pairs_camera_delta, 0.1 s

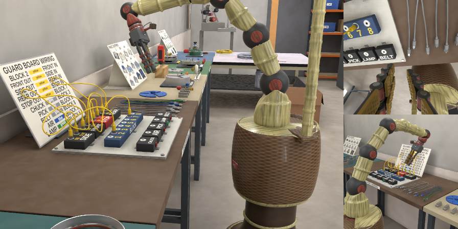R -89 -207 1661, 37 93 -7, 35 -7 93, 24. Base. Camera 1322, 1 -96 -27

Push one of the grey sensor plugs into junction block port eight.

position x=+0 y=+0 z=-1 rotation rx=+0.1 ry=+0.0 rz=+0.0 | base forward=-4 left=-10 turn_left=+0.0
